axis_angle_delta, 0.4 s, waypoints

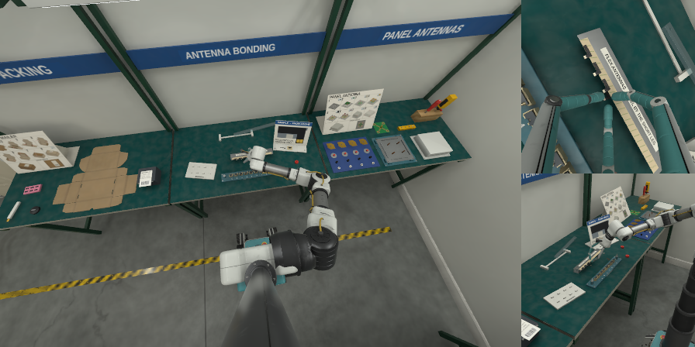R 678 -24 49, 44 20 -88, 54 -84 8, 15, tips 0 -14 199, 12 7 199, -12 7 199. Base. Camera 40 -15 1160, 41 -6 -91, -16 -99 0

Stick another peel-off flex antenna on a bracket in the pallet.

position: -0.6 2.0 -0.2; rotation: -0.14 -0.95 0.27 26.9; thumb: 0.0 0.0 0.0; index: -0.1 0.0 0.0; middle: 0.1 -0.1 0.0
base: 0.0 0.0 0.0
